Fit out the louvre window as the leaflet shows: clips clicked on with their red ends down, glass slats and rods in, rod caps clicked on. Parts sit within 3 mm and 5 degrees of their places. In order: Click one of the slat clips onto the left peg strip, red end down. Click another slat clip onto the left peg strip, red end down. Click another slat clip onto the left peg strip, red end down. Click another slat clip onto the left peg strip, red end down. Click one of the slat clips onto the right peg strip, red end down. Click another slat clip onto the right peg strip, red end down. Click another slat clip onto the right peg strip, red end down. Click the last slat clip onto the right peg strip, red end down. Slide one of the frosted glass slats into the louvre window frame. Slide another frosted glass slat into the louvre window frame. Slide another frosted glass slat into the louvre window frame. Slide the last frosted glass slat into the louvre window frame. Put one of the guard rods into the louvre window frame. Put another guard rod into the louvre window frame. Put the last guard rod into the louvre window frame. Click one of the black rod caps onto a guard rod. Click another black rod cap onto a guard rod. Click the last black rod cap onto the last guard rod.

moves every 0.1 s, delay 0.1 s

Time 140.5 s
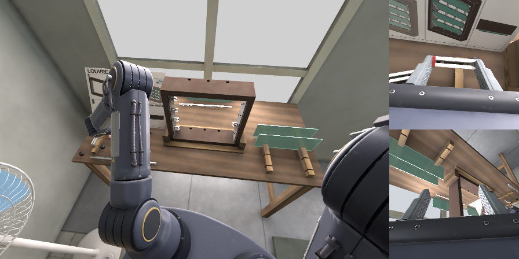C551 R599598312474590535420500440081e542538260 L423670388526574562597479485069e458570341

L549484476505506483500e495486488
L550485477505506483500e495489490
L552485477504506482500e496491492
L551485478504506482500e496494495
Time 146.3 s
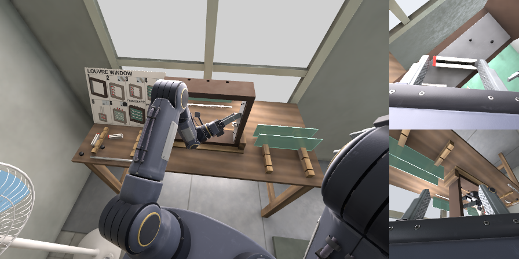C551 R598598312474590535420500440081e542538260 L546639379587461529492429430081e481586347

hold
hold
hold
L499498499
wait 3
L490501498
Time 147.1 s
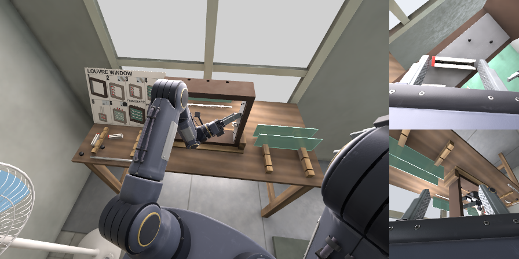C551 R598598312474590535420500440081e542538260 L546638379587461529492429430081e481586347

L481504497499500500460
L480506496496499503460
L484507495492499506460
L486509491490499509500
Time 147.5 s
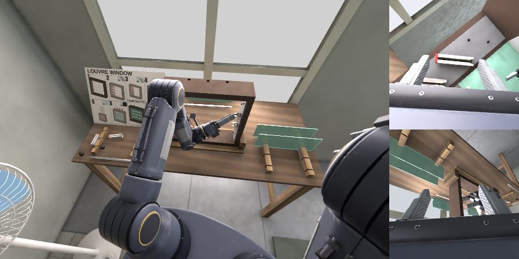C551 R598598312474590535420500440081e542538260 L540640378588463531494427432081e478585347

L485511488488499511500
L485513486487499512500
L486513485487498513500
L486513485487497512500
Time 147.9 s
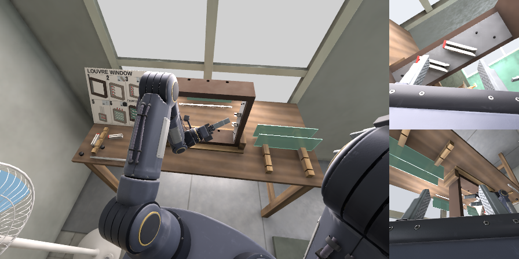C551 R598598312474590535420500440081e542538260 L534645373591484538507416446081e474577344

L485513485487497512461
L485513485488497512500
L485512485488496512500
L485511485487495512500
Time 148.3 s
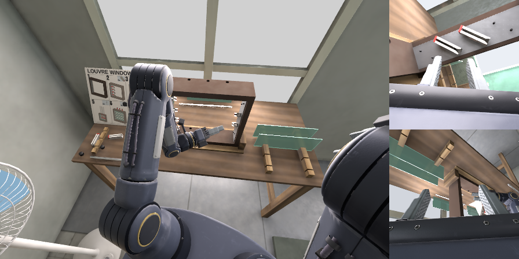C551 R598598312474590535420500440081e542538260 L527651367590508543526411463041e472568339

L483511485487495512500
L482511486488494512500
L482510488488494512500
L481508489488493511500e498479480
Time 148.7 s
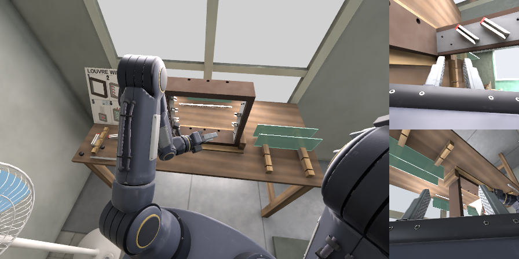C551 R598598312474590535420500440081e542538260 L520657361583533546544412484031e470559332

L480507489489492511500
L478506490489492511500
L477505492489491511500
L475503494489490511500
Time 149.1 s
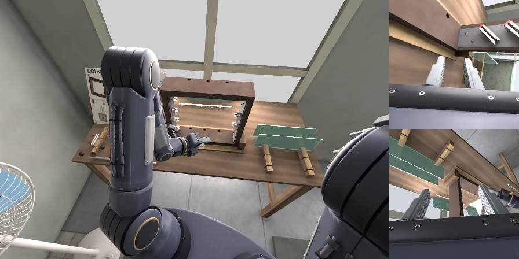C551 R598598312474590535420500440081e542538261 L511660357570554547559419504031e467551323

L474502495489489510500
L472500497490488510500
L472499498491488510500
L471498500491487509500
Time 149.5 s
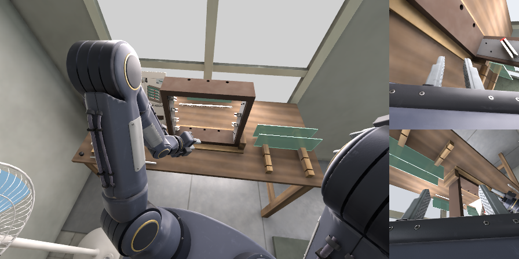C551 R598598312474590535420500440081e542538261 L499661355552571547568432527031e461543313

L469497502492487508500
L468495503492487508500
L467495504493486509500
L466494507493485509500
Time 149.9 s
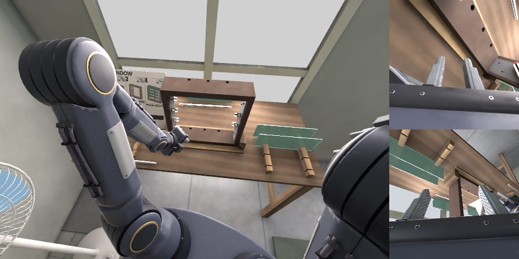C551 R599598312474590535420500440081e542538261 L486660356533582546568445549031e453539303

L467494508494485508500
L464494509494485508500
L464494510495485508500
L462494511495484508500e501500500
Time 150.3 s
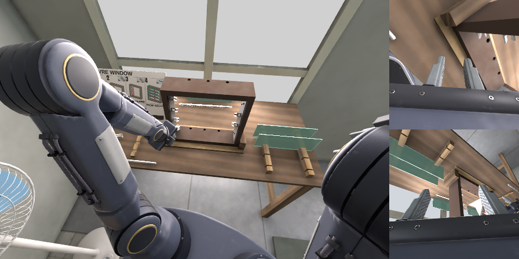C551 R599598312474590535420500440081e542538261 L471658360512590542561460568031e451537298

L461495512495484508500e501501504
L460496513496485508500
L460497514496485508500
L460499515496485508500
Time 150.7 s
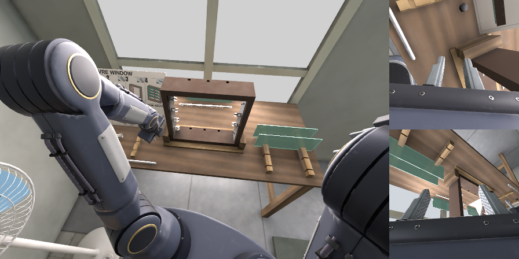C551 R599598312474590535420500440081e542538261 L454656365492593536546471584031e452537299

L459501516496485509500
L457503516496485509500
L457506516496486509500
L456509516495486510500
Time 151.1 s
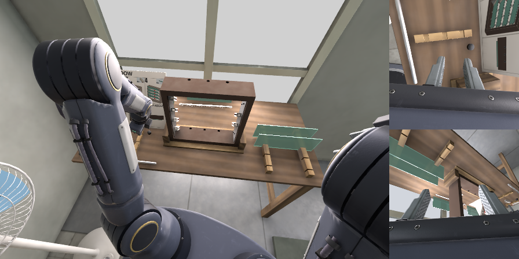C551 R599598312474590535420500440081e542538261 L438656372475593527531481593031e457541309

L456512516495486511500
L458515515495487511500
L459518514495488512500
L461521513496488513500
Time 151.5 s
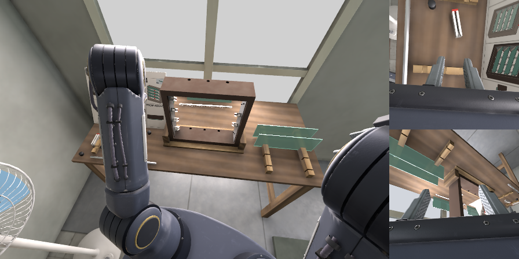C551 R599598312474590535420500440081e542538260 L419661379457589513512492599031e463552325

L466521510496489513500
L474520506497491511500
L482517503499492509500
L488513500499494508500
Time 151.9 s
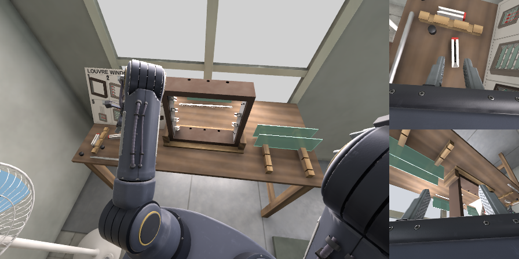C551 R599598312474590535420500440081e542538260 L401672385439579496494500600031e468570341

L492510499499496506500
L496505499500498504500
hold
hold
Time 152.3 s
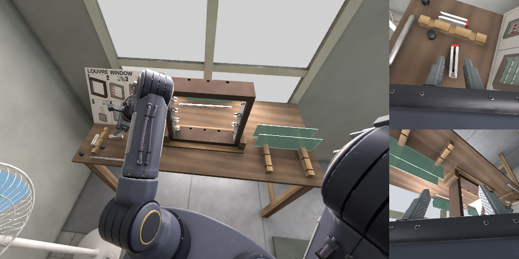C551 R598598312474590535420500440081e542538260 L397677385432573490486500599031e471579346

hold
L497507499
L494515499500500499500
L493519498e491513507
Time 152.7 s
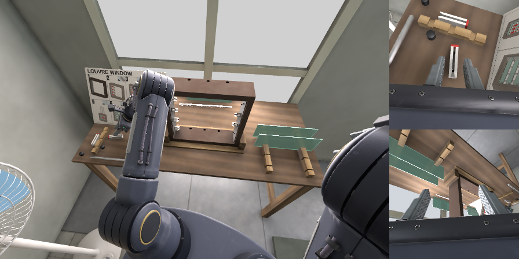C551 R598598312474590535420500440081e542538260 L397678385432573491487500599031e471580346

L493518498
L494515498
L496510499
hold
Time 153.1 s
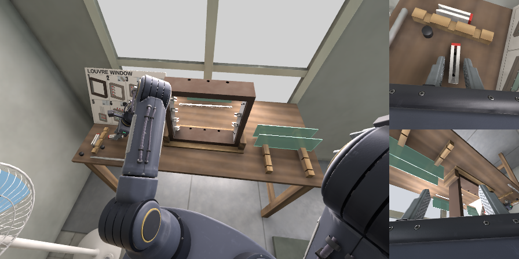C551 R599598312474590535420500440081e542538260 L394686385433573490486501599031e468586349

L500500499
L500499499501500500469
hold
hold
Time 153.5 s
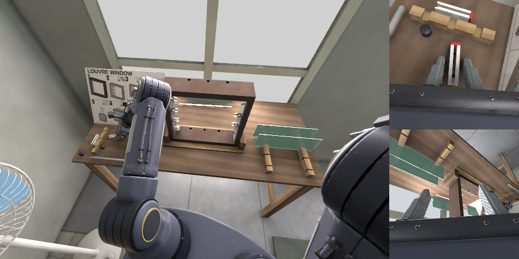C551 R598598312474590535420500440081e542538260 L393687385433573491486500599031e468587349

hold
hold
hold
hold
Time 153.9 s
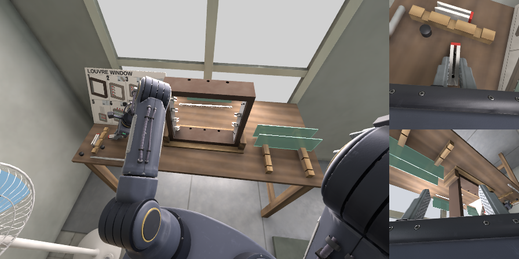C551 R598598312474590535420500440081e542538260 L393687385433573491486500599015e468587349

hold
L501492499
L502484499500501499500
L510476497502503493500
L520472495504505488500
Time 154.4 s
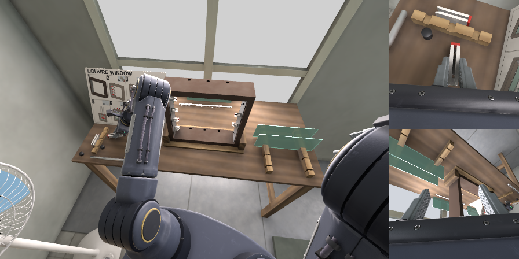C551 R598598312474590535420500440081e542538260 L394683385434575492488500599015e468584348

L529474492505507486500
L537477489506508485500
L541481486507507485500
L545482485507507485500
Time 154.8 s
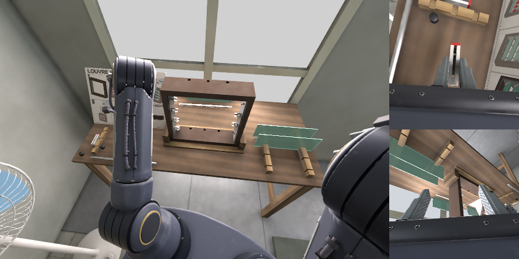C551 R598598312474590535420500440081e542538260 L408672381451587505498493600015e463564337

L548483484507508486500
L548485484507508487500
L550486484507508487500e486475464
L550487484507508487500
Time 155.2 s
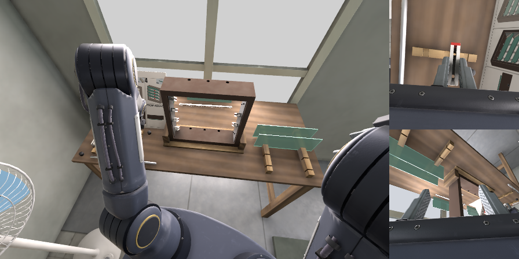C551 R599598312474590535420500440081e542538261 L429666375472594520507481598015e459548321

L551486484507507487500
L552486485507507487500
L551487487506507487500
L550488489506507487500
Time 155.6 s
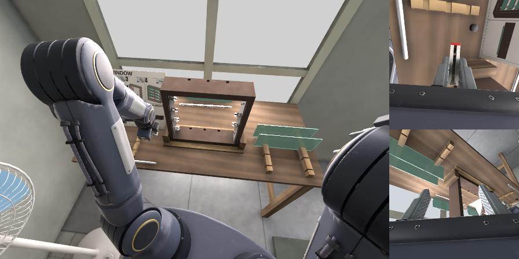C551 R599598312474590535420500440081e542538261 L451660368493594532513469594015e453540306

L553488490506508486500
L553490491506508486500
L553492494506508486500
L555495496506508486500
